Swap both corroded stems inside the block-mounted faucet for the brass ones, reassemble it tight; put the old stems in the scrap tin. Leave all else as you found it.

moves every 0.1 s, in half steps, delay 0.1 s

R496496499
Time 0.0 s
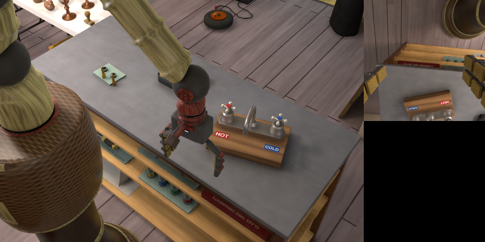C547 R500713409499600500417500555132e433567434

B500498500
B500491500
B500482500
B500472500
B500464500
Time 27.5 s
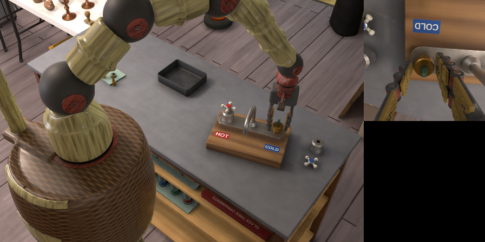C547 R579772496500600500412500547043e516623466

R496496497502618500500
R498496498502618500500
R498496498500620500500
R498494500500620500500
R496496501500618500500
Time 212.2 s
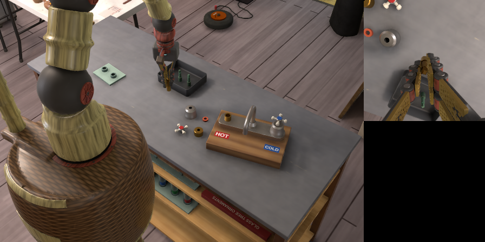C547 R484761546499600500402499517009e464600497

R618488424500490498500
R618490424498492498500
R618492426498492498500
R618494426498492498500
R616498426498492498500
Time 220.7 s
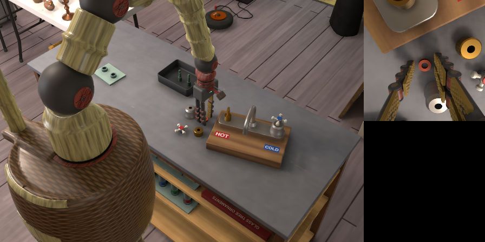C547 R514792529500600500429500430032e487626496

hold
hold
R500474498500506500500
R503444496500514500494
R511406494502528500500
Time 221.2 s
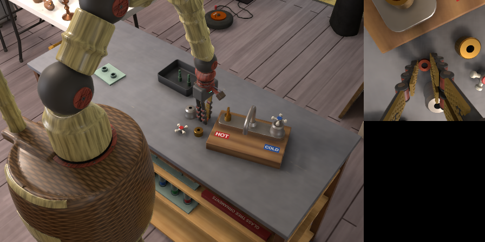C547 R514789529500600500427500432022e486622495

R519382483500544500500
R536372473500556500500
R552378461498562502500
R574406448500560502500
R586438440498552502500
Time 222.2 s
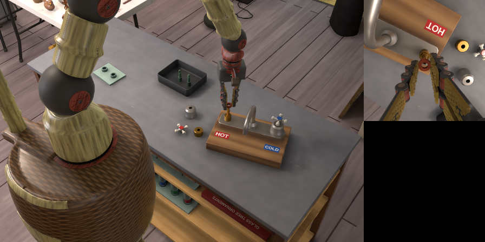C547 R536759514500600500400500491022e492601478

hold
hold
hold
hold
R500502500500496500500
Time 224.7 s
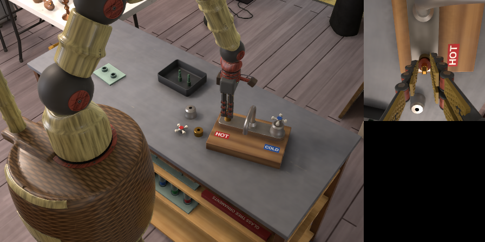C547 R535770514500600500469500405022e495609480

R499510496500466498500
R499508496500478500500
R499508496498490500500
hold
hold
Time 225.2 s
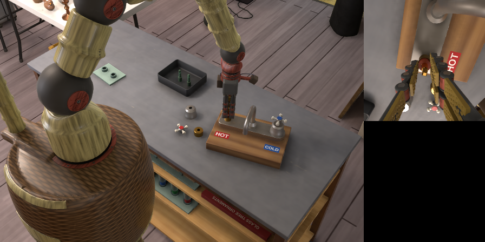C547 R535771514500600500488500401022e495610481

R499506496
R500502498500500500516
R500500498
hold
R500498498
hold
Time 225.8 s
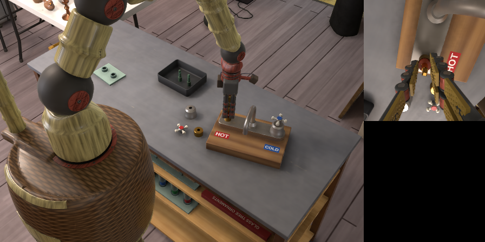C547 R535771514499600500488500401026e495610481

hold
hold
hold
hold
hold
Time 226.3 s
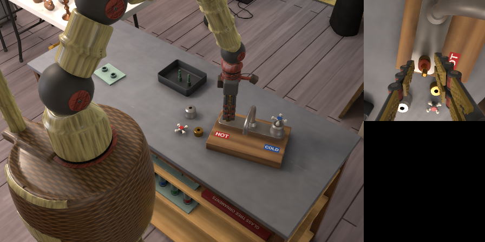C547 R536771514500600500488500401038e495610481

hold
hold
R496496499
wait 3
R498476500
R498452500
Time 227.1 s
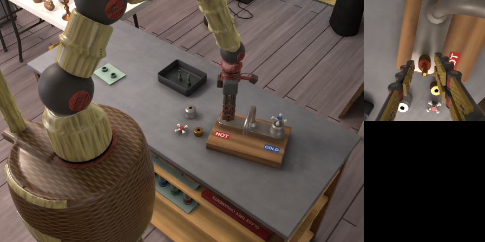C547 R535770514499600500488500401038e495609480

R498428500
R486426496500504500512
R451448491500514500500
R409484485500526500500
R386530481500540500500
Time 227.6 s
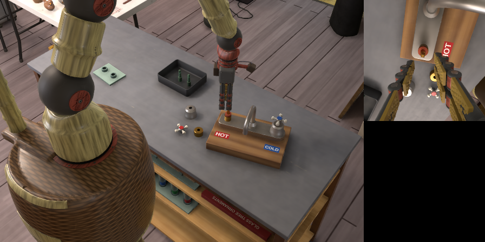C547 R527757513500600500479500402040e487596477

R389562484500546500500
R411592485500546502500
R439602489500542502500
R467588493500530502500
R485562494502518500500
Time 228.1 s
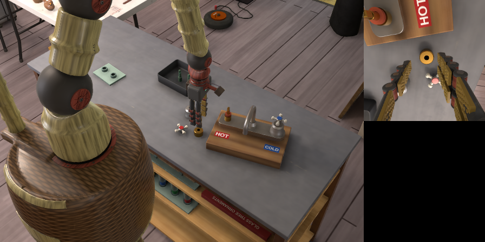C547 R507778511500600499446499416050e484609486

R497530495502508500500
hold
R498496498
hold
hold
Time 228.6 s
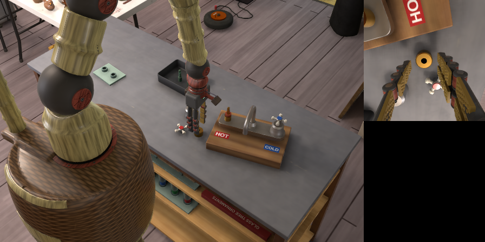C547 R506782510500600500443500418050e485612487

R500518500500492500500
R500536500500486500500
R498542498500488500500
R500530498500494498476
R498516498
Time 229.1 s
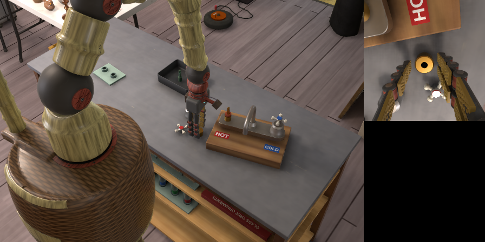C547 R506790510500600500449500414050e487619489

R498504498
hold
hold
hold
hold
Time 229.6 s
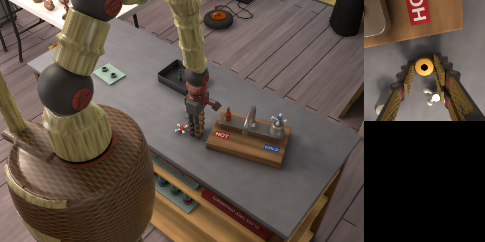C547 R506791510500600500449500414035e487620490

hold
hold
R500480498500494500500
R500458498500486500500
R508426501500470500500
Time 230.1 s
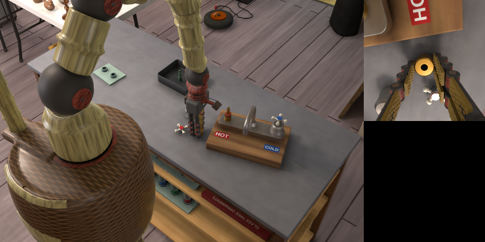C547 R507787510501600500453500412034e486617489

R514406500500452500500
R532392505500436500500
R546392505500426502500
R566402508498422502500
R579416512498422500500
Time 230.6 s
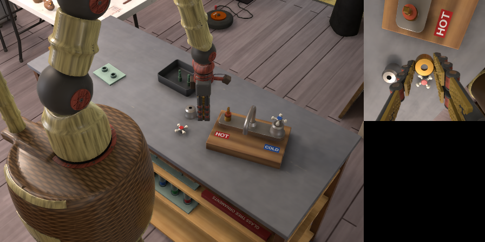C547 R513765511500600501499501400034e484601482

R591440513500430500500
R591464513500442500500
R568494508500460500500
R540512504500478498500
R512514500500490498500
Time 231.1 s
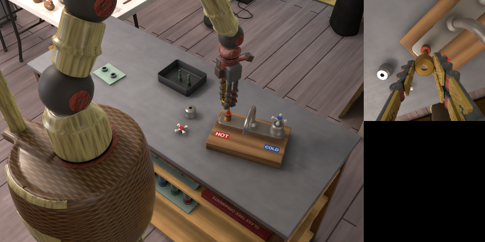C547 R534756514499600500547500412034e489597477

hold
hold
hold
hold
R500512500
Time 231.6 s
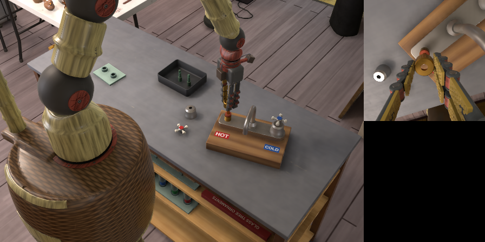C547 R534757514500600500549500413034e491599477

R500526500
R498534500
R498532500
R496526497
R496520497
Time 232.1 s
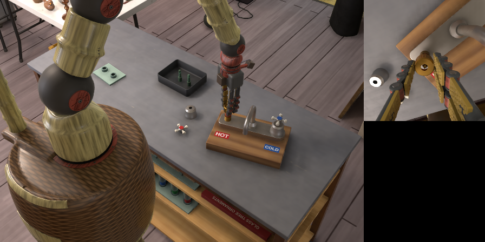C547 R535766514499600500549500413034e493605479

R498516498
R498516498
R498514498
R498510500
R498508500
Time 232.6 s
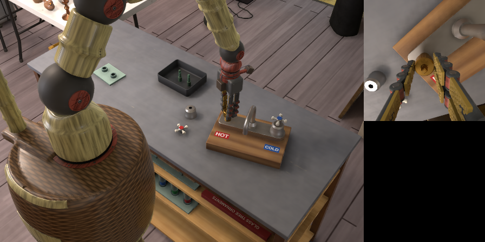C547 R535770514500600500549500413034e495608480

R496506497
hold
hold
R496500497500528500500
R496500497500558500500
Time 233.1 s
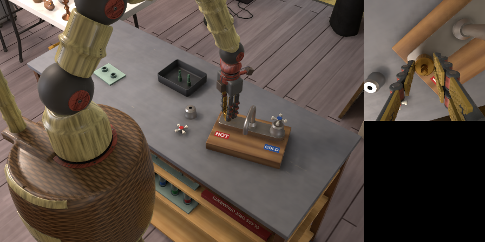C547 R535771514500600500548500412034e495610481

R496500497500588500500
R496500497500608500500
R496500497500618500500
R496500497500620500500
R496500497500620500500
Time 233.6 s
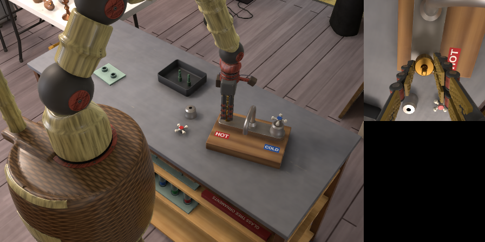C547 R535771514500600500457500410034e495610481

R497500495500620500500
R497500495502620500500
R497500495502620500500
R497500495502620500500
R495500495502620500500
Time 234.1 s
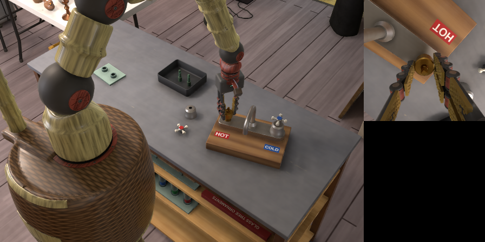C547 R535771515500600500400500491034e495610481

R495500495502622500500
R495500495502622500500
R495500495502620500500
R495500495500620500500
R493500495500620502500
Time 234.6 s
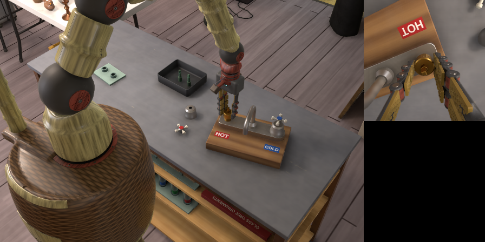C547 R535771514501600500443500582034e495610481

R493500495502620502500
R492500497502620502500
R492500497502620502500
R492500497502620500500
R492500497502620500500
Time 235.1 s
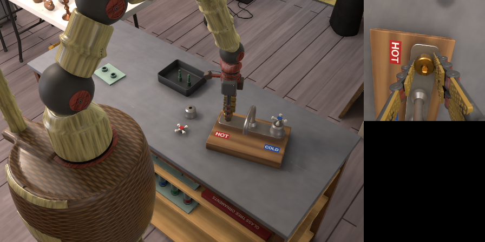C547 R535771514500600499542501591034e495610481

R492500497502620500500
R494500499502620500500
R494500499504620501500
R494500499502620498500
R494500499502620498500
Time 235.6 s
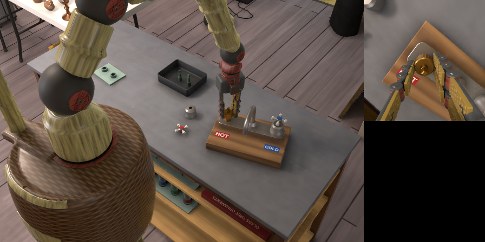C547 R535771514500600499599501510034e495610481

R494500499502618498510
R496500499502602498509
R496500499500580498500
R496500499500548498500
hold
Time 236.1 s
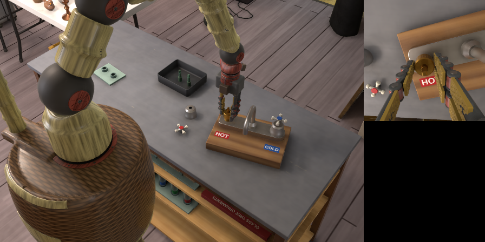C547 R534772514500600499578500437042e495610481

hold
hold
hold
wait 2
R498496500500472500500
R498496500500442500500
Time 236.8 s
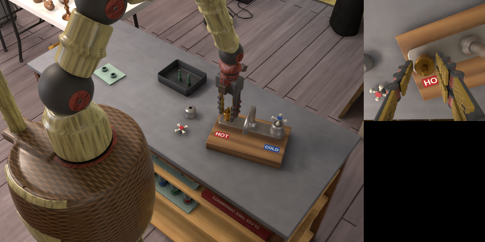C547 R535772514500600500578500437043e495610481

R498496498500412500500
R498498498500394500500
R498496498500384500500
R498496500500380500500
R498496500500380500500
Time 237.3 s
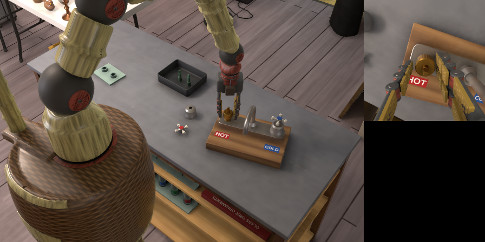C547 R535772514500600500599500517043e495610481

R498498500500382500500
R498496498500382500500
R498496498500382500500
R498496498500380498500
R498496498500380498500
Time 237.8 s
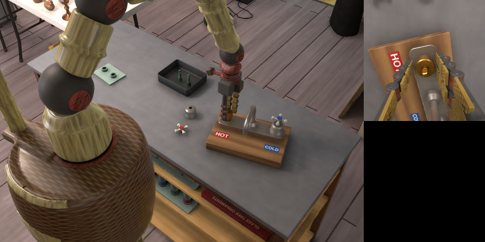C547 R535772514500600500535500594043e495610481

R498496500500382500500
R498496500500382500500
R498498500500382500500
R498496498500380498500
R498496498500380498500
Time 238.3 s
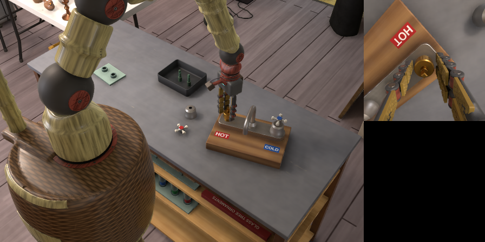C547 R535772514500600500437499578043e495610481

R498496498498382498500
R498496500498382500500
R498496500500382500500
R498496500500382500500
R496498497500382500500
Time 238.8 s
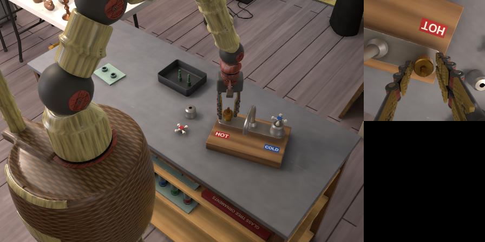C547 R535771514500600500401500485043e495610481

R498496500500380498500
R498496500500380498500
R498496500500382498500
R496498497500382500500
R498496498500382500500
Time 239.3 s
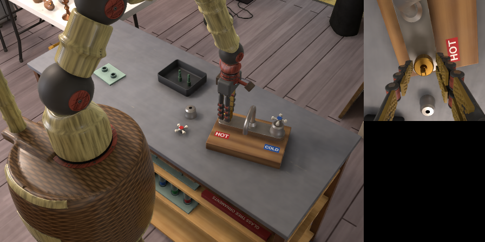C547 R535771514500600500463500407043e495610481

R498496498500384500486
R498496500500400498500
R498496500500420500500
R498496500500454500500
hold
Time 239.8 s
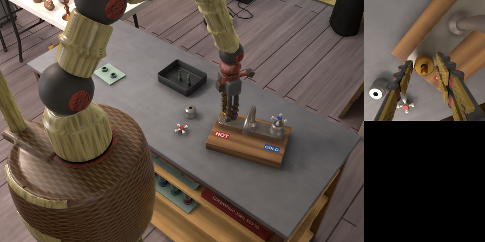C547 R534771514500600500542500409043e495610481

hold
hold
hold
R498496500500500500493
R498496498500500500504
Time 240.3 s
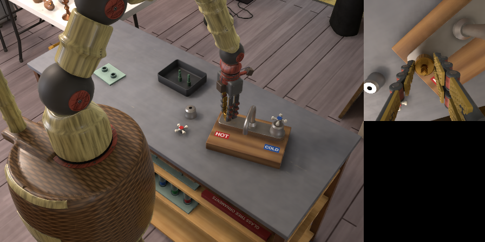C547 R535771514500600500549500413035e495610481

hold
hold
R498496500500528500500
R498498500500558500500
R498498498500588500500
R498498498500606500500
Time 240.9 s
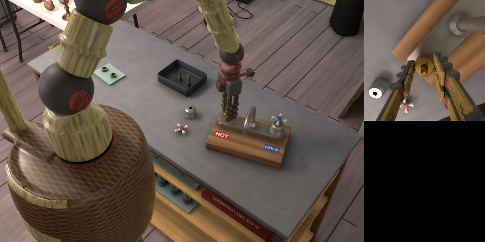C547 R535771514500600500532500405034e495610481

R498498498500616500500
R498498498500618500500
R498498498500620500500
R497498495500620500500
R497498495500618500500
